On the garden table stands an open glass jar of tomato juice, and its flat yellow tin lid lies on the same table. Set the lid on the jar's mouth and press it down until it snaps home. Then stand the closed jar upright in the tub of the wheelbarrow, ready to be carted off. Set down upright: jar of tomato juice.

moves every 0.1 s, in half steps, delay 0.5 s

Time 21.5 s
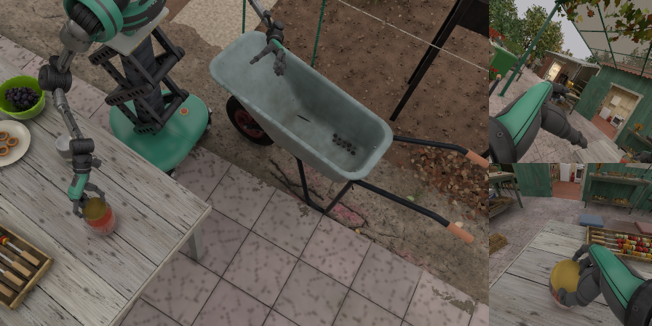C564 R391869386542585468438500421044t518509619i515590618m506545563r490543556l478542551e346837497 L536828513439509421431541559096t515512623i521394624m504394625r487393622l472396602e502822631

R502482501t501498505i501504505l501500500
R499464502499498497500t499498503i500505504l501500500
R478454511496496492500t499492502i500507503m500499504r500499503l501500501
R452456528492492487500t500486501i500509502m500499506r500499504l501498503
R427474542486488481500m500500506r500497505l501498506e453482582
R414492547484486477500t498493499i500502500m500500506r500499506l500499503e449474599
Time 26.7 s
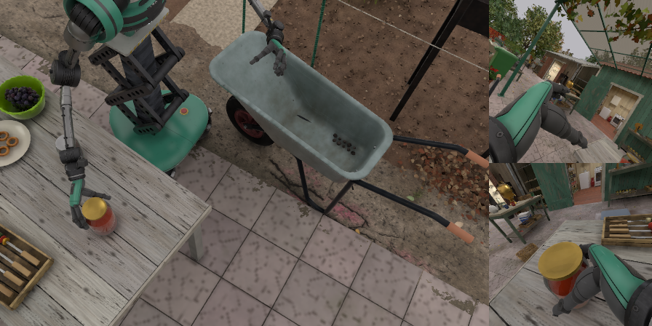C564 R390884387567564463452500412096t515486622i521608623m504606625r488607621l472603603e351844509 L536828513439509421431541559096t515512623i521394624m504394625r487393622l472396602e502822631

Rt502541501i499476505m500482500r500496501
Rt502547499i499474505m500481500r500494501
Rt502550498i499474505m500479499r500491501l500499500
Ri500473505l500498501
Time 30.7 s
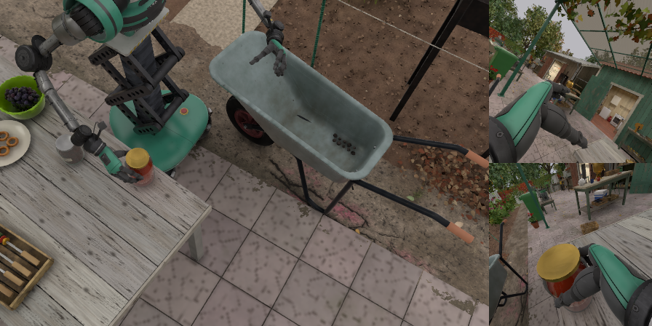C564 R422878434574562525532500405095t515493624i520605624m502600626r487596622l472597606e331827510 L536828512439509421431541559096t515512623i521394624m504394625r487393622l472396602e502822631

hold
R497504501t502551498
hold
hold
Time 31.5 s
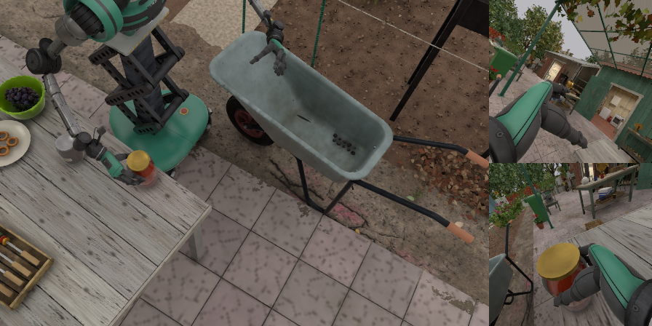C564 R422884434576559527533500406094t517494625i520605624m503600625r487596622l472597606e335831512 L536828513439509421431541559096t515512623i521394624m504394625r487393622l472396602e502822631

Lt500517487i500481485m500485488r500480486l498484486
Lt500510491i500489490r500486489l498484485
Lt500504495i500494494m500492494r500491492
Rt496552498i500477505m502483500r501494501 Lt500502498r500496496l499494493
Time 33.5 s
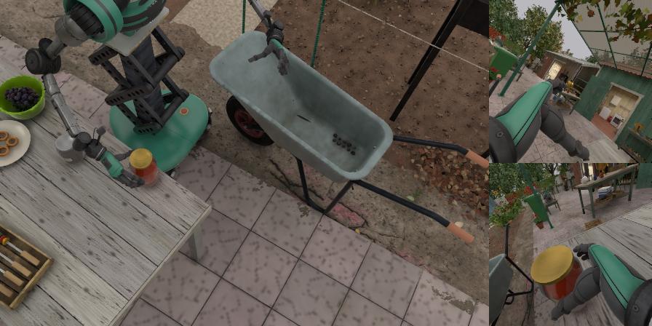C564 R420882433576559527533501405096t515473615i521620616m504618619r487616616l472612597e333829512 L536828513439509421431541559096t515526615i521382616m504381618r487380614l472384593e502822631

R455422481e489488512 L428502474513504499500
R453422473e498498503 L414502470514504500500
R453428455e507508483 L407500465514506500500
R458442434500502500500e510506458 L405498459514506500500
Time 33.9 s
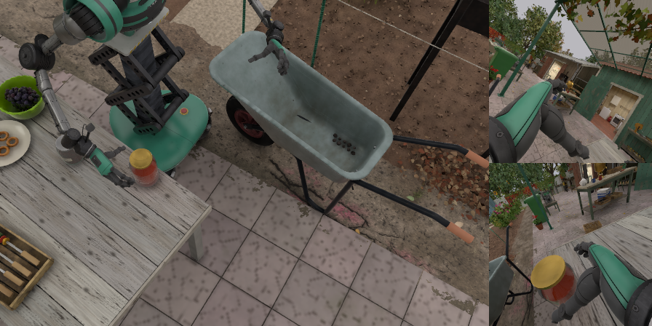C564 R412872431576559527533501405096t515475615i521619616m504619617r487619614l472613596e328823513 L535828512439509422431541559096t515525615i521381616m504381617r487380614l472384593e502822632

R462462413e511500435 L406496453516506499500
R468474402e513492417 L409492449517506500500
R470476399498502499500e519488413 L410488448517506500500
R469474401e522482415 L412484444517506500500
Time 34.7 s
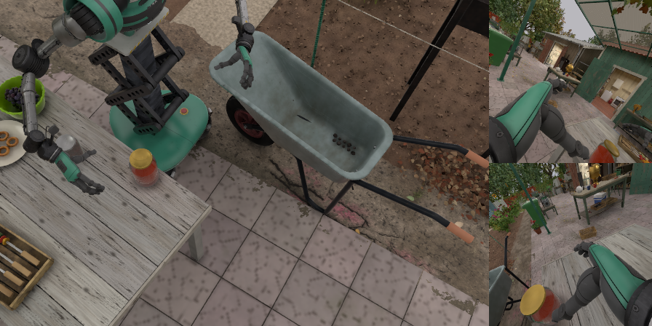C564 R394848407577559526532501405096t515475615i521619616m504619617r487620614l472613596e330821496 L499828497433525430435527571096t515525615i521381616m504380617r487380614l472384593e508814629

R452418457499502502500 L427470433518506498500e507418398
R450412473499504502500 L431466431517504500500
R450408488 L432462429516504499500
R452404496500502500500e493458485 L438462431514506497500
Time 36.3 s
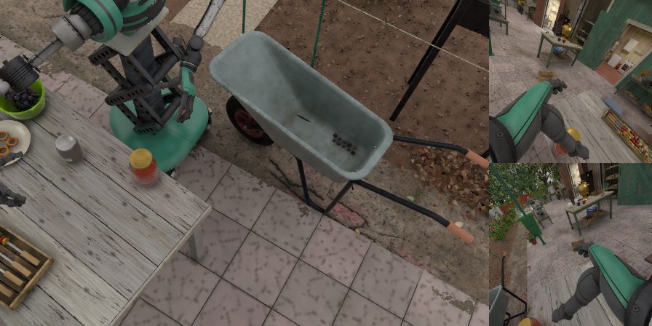C564 R360792378578558521526500404096t515475615i521619616m504619617r487620614l472614595e337792466 L453810454427547451445500583096t515525615i521381616m504380617r487380614l472384593e504766574

R500504500e504510498 L500504500
R500514500e512526494 L500514500e509536504
R500526500e517538490 L500526500e515556503
R503530499499500502500e517542490 L503532499499500502500e516562501
R502542501501500503500e517550490 L503546499e517574500
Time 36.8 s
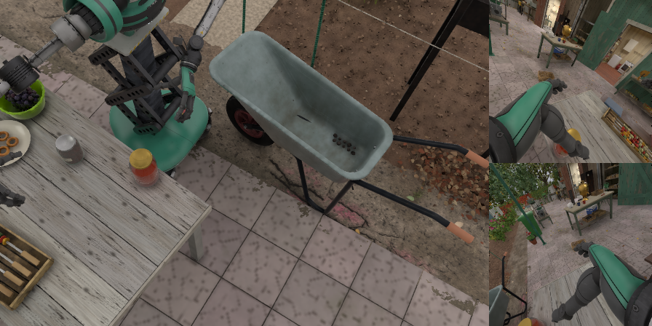C564 R360792378578558522527500404096t515475615i521619616m504619617r487620614l472614595e337792466 L453810454427547451444500583096t515525615i521381616m504380617r487380614l472384593e505766574

R502550501e517556490 L502550501e519586501
R503548499e516552491 L500548500e517584500
R501542498e516546491 L500542500502500501500e516576499
R500538500e514544490 L500538500e514572497
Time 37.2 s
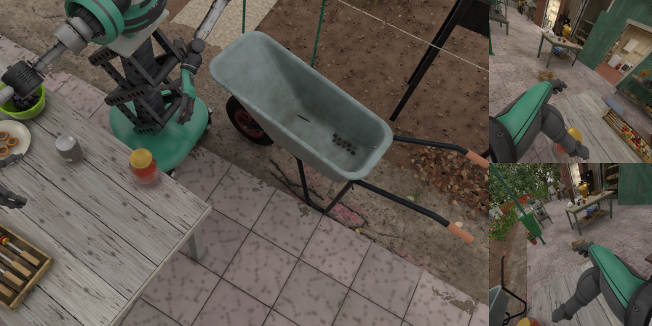C564 R360797378578559521527500404096t515475615i521619616m504619617r487620614l472614595e340799464 L453815454427547451444500583096t515525615i521381616m504380617r487380614l472384593e507776574

R500538500e514546490 L500540500e514572497
R502540501e514546490 L502542501e514576497
R502540501e514544490 L502540501e514576497
R500536500e514542490 L500536500e512572496
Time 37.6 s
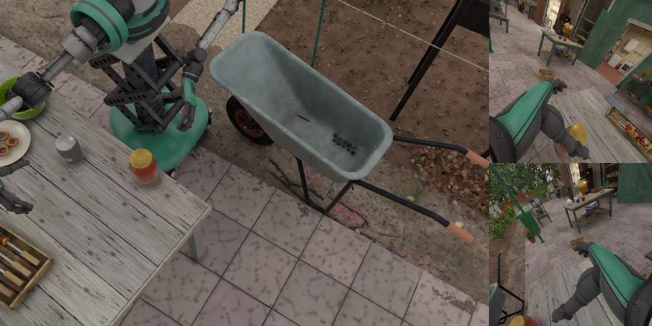C564 R361808377578559522526501404096t515475615i521619616m504619617r487620614l472614595e344811462 L453826454426547451444499583096t515525615i521381616m504380617r487380614l472384593e511793574

R500540500e514544490 L500540500e511576495
R502540501502500501500e514544490 L500538500e511576495
R502538501e514542490 L500538500e511574495
R500540500e514544490 L500540500e509578494
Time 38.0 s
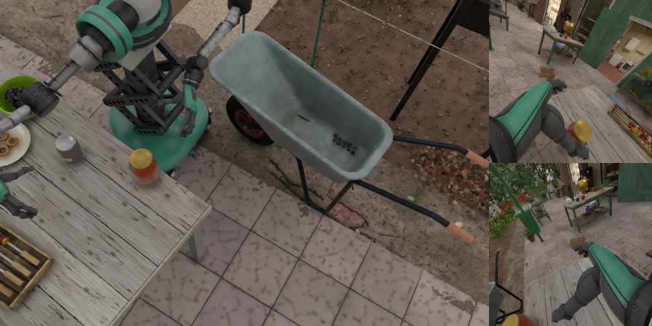C564 R361817377578559521526500404096t515475615i521619616m504619617r487620614l472615595e347821461 L454835454426547451444499583096t515525615i521381616m504380617r487380614l472384593e514809573

R500540500e515544489 L500540500e510578492
R500544500e517548490 L500544500e509586491
R502544501e518548488 L500544500e506588492
R502538501e515542489 L500540500e506580492
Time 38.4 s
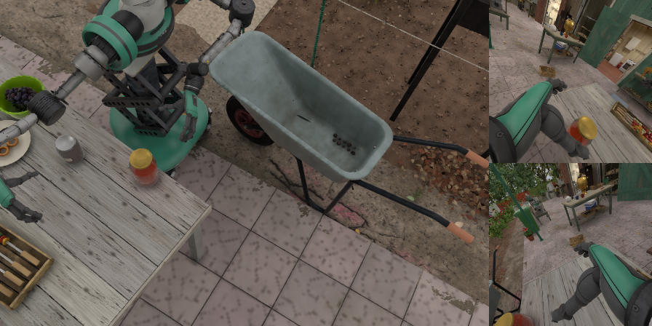C564 R361825377577560522526501403096t515475615i521619616m504619617r487620614l472615594e350830459 L454844454426547451444499583096t515525615i521381616m504380617r487380614l472384593e516825572

R500534500e515538489 L499534502e505576489
R499538502e516542487 L499538502e505582489
R502542501e519546487 L500542500e501590488
R502540501e518542486 L500538500e499588487
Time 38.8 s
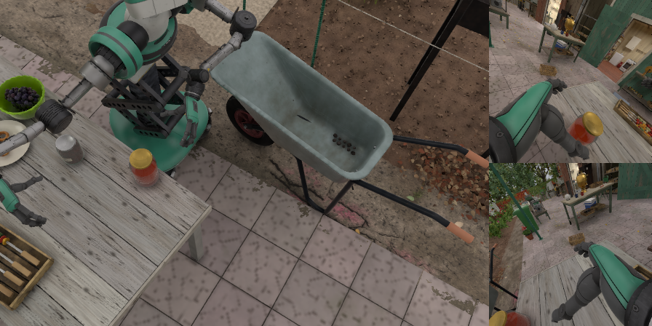C564 R361835377577560522526501403096t515475615i521619616m504619617r487620614l472615594e353840456 L454853454426547451444499583096t515525615i521381616m504380617r487380614l472384593e518843571

R499538502e518538486 L499536502e498586486
R499536502498498499500e518536486 L499534502e496588485
R499530502e519532484 L500528500498500499500e494586481
R499522502e519524484 L499520502e490576480
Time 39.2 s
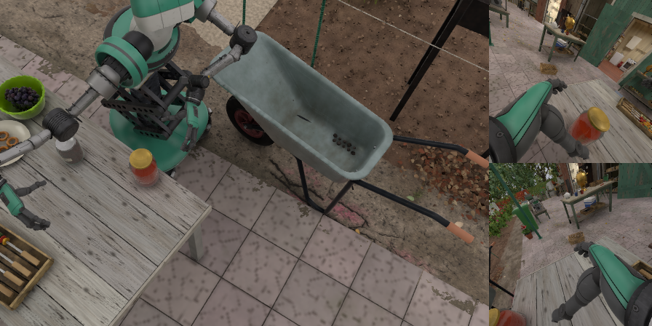C564 R361843377577560521526501403096t515475615i521619616m504619617r487620614l472615594e357850454 L454862454426547451444499583096t515525615i521381616m504380617r487380614l472384593e518861568

R499510502501500498500e515514486 Le483558485
R498500503500500497500e505502494 L496498502
Re501498498 Le490510500
hold
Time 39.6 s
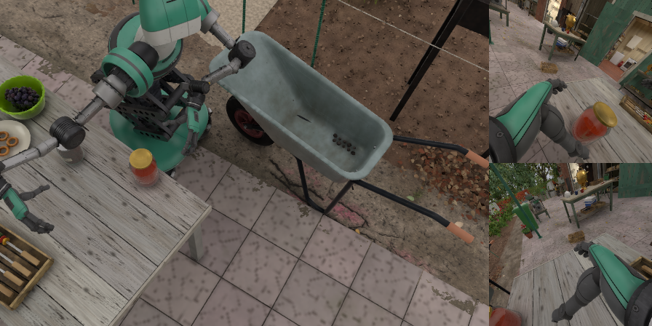C564 R361851377578559522527500404096t515475615i521619616m504619617r487620614l472615594e361857451 L453869454426547451444499583096t515525615i521381616m504380617r487380614l472384593e517879565

L503506500500500500500
L503504500
L495504496
L478510486500504500500
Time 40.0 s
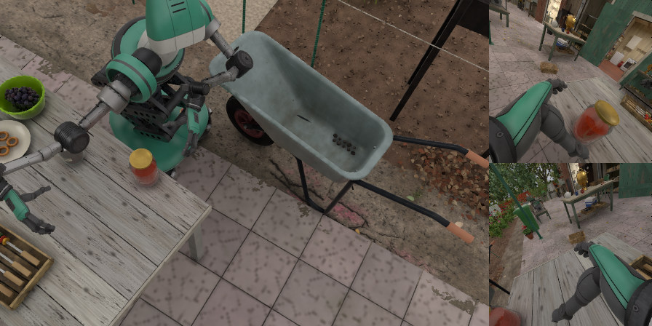C564 R360852378578558521526500404096t515475615i521619616m504619617r487620614l472615594e363859449 L453869454427547451444500583096t515525615i521381616m504380617r487380614l472384593e515887562

L463520473500506500500e492484477
L452528464500506500500e498466469
L448528462500506500500e499458464
L449528465500506500500e494458464
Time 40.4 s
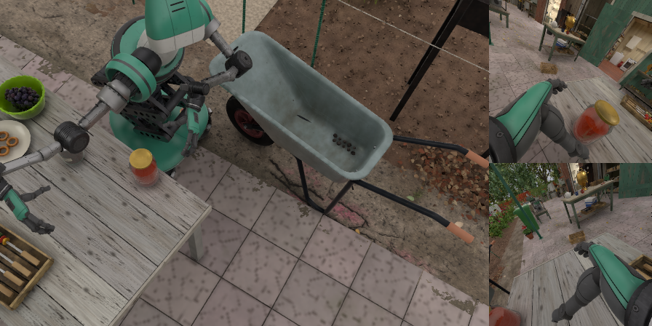C564 R360852378578558521526500404096t515475615i521619616m504619617r487620614l472615594e363859449 L453870454427547451444500583096t515525615i521381616m504380617r487380614l472384593e515887562

L452528467e491460466
L456526472e484470468
L458526476e480478470
L459526478e477486473
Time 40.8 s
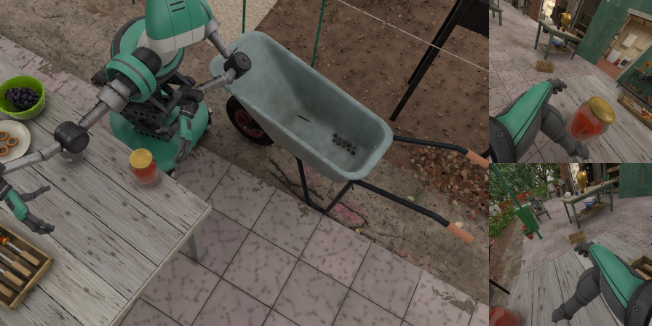C564 R360852378578558521526500404096t515475615i521619616m504619617r487620614l472615594e363859449 L443875447424547455449500586096t515525615i521381616m504380617r487380614l472384593e513881556

L461524479e471498476
L467520481500500500500
L473516485
hold
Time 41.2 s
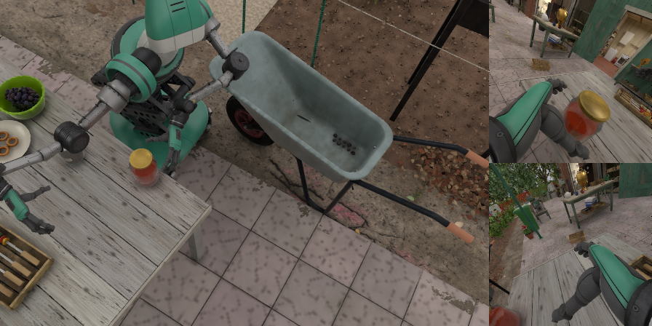C564 R360852378578559521526500404096t515475615i521619616m504619617r487620614l472615594e363859449 L434881441424547456450501587096t515525615i521381616m504380617r487380614l472384593e510874549

L496502499
hold
hold
Lt500497502i500505503m500504503r500504503l500504504
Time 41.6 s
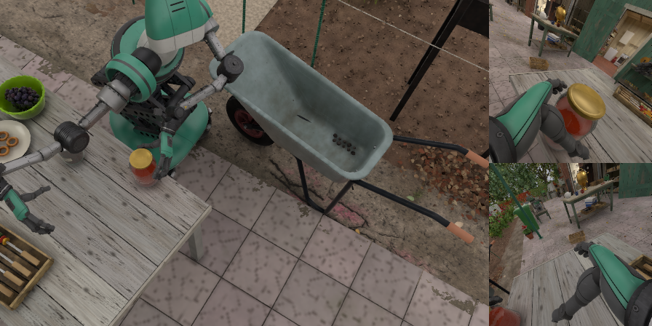C564 R360852378578559521526500404096t515475615i521619616m504619617r487620614l472615594e363859449 L426885437424547456450501587096t515525615i521381616m504380617r487380614l472384593e504875545

Lt500490506i500511507m500509507r500510506l500509507
Lt500489507i500512507m500512507r500512507l500511508
Li500512506m500513505r500512505l500510507
Lt500495502i500513503m500513502r500511502l500509506
Lt500493502i500499500m500511501r500511501l500508504
Lt500488502i500497499m500506501r500506500l500506503
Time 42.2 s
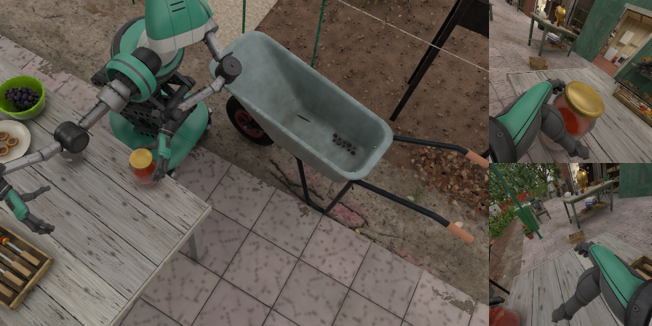C564 R360852378578558521526500404096t515475615i521619616m504619617r487620614l472615594e363859449 L426885436424547456450500587096t515523616i521384618m504382619r487382615l472386595e504875544

Lt500495501i500506501m500502500r500505500l500502501
Lt501481503i499523504m500508500l500502501
Lt501462502i499532504m500513500r500506501
Lt502449500i499533502m500515500r500507501
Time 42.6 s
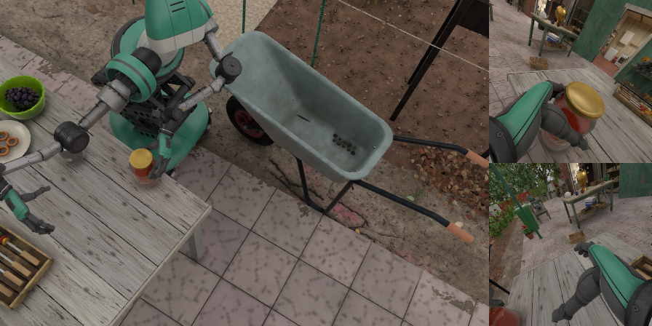C564 R360852378578559521526500404096t515475615i521619616m504619617r487620614l472615594e363859449 L426885436424547456450500587096t515513623i521397625m504399625r487398621l472399604e504875544

Lt502449500i499528502r500508501
Lt502444499i499532499m500519499r500507501l500504502
hold
Lt502445499
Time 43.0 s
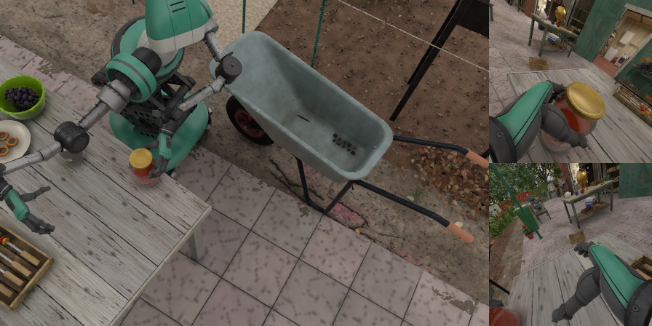C564 R360852378578559521526500404096t515475615i521619616m504619617r487620614l472615594e363859449 L426885436424547455450501586096t515511623i521399626m504401625r487403621l472404606e504875544

L497494500
L497482500e504484495
L503468502e514464495
L513456509e526454502
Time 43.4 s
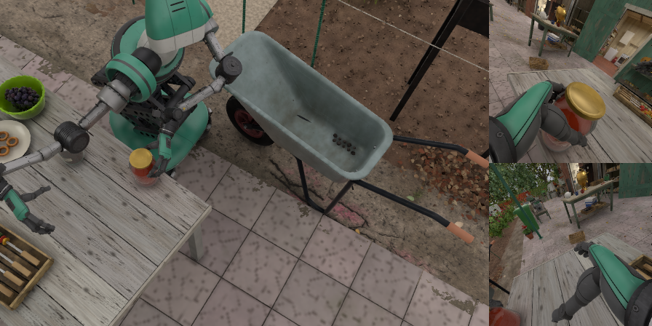C564 R360852378578559521526500404096t515475615i521619616m504619617r487620614l472615594e363859449 L426885436424547456450501587094t515510624i521400625m503401625r487403622l472406608e504875544

L524452518e530462510
L529464519t507445500e529470514
L522476514e523476512
L510488507e512488507
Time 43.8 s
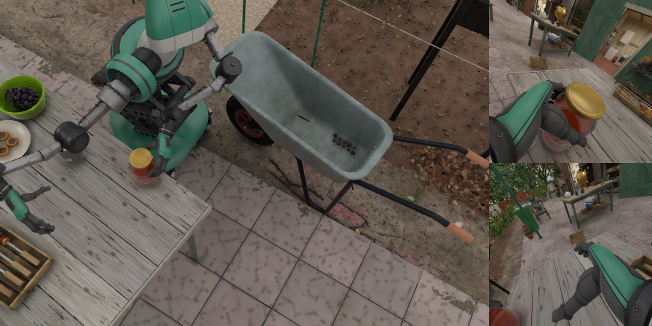C564 R360852377578559521526500404096t515475615i521619616m504619617r487620614l472615594e363859449 L426884436424548456450500587094t512510623i520401624m503401625r486403622l472408608e505872544

Le503496502
L500494503
hold
L508494506t508445500
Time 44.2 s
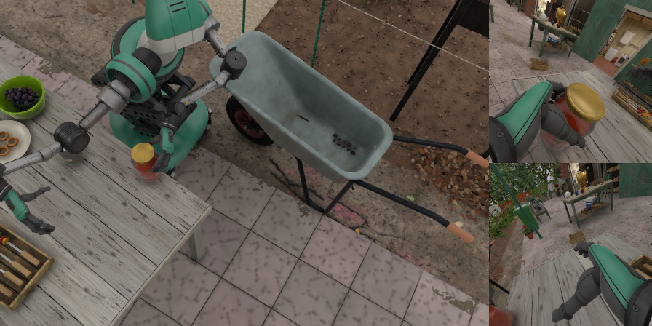C564 R360852378578559521526500404096t515475615i521619616m504619617r487620614l472615594e363859449 L431877439424547456450500586094t512510623i520401624m503401625r486403622l472408608e510865546

L522494511499498502500
L540494517499494502500
L558494523500490500500e536490532
L574492527500488500500e545484540
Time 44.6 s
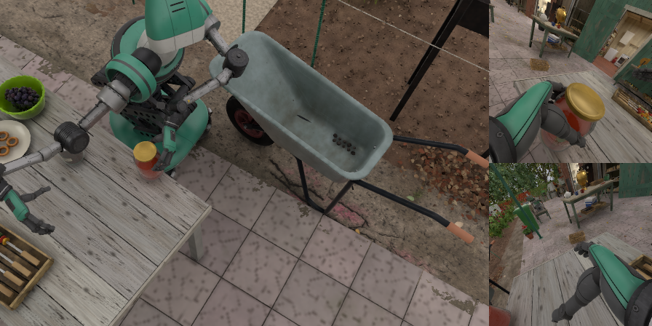C564 R360852377578558521526500404096t515475615i521619616m504619617r487620614l472615594e363859449 L431877439424547456450500587094t512510623i520401624m503401625r486403622l472408608e511865546

L589492534500484500500e550492554
L599494538500482500500e548502563
L603492539500482500500t504446499e546500569
L605492540500484500500e542498571
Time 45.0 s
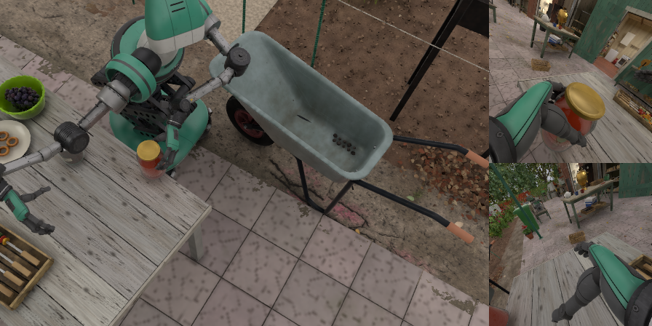C564 R360852377578558521526500404096t515475615i521619616m504619617r487620614l472615594e363859449 L437877441425547453447500585094t514510624i520400624m503401625r486403622l472408608e516865551

L606494541500482500500e540498574
L605494543500482500500e534498575
L604494544500482500500e529496576
L602494543499482502500e523494577
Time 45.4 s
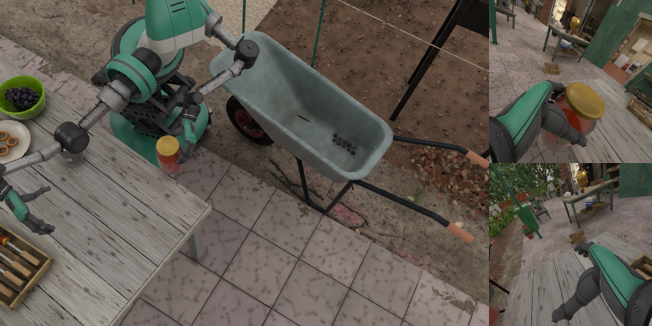C564 R360852377578558521526500404096t515475615i521619616m504619617r487620614l472615594e363859449 L457876448431547445437500578094t514510624i520400624m502401625r486403622l472408608e526865564

L601498545499482502500e519494576
L602498548498482499500e514494575
L600498549500482497500e511494576
L599498551500482500500e507492572
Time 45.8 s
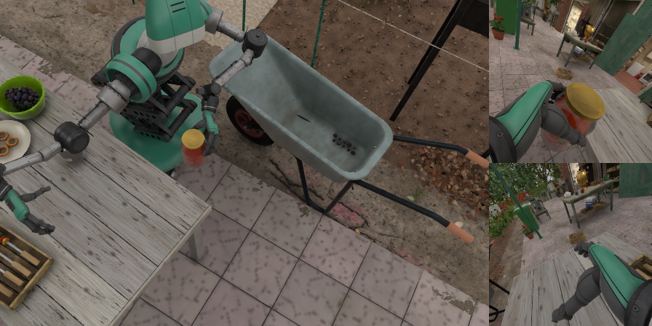C564 R361852377578559521526500404096t515475615i521619616m504619617r487620614l472615594e363859449 L482876457440547435426500568094t513510624i520400624m502401625r486403622l472408608e533865579

L598500552500482500500e502492571
L597502554500482500500e499492569
L596502556500482500500e496492566
L596504556500480500500e493492564
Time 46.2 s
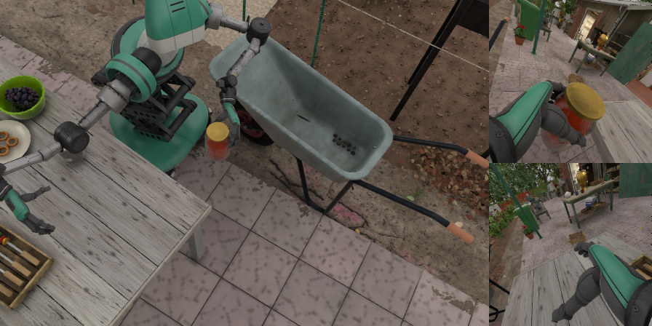C564 R360852378578559521526500404096t515475615i521619616m504619617r487620614l472615594e363859449 L502877466448547428419500558094t513510624i520400624m502401625r486403622l472408608e536864596

L596504558500480500500e490492560
L593504559500482500500e487492558
L591506562500482500500e485492554
L591504562498480499500e485492551
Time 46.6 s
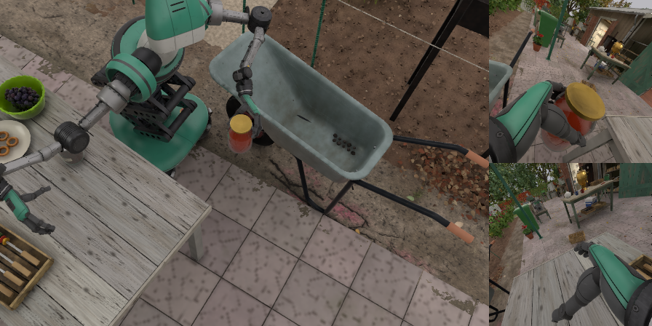C564 R360852378578559521526500404096t515475615i521619616m504619617r487620614l472615594e363859449 L526879478460547422411500546094t513510624i520400624m502401625r486403622l472408608e536863611

L590508564498480499500e486494547
L589510565500482500500e485494541
L587508567500482500500e484492538
L586508569500482500500e484492535
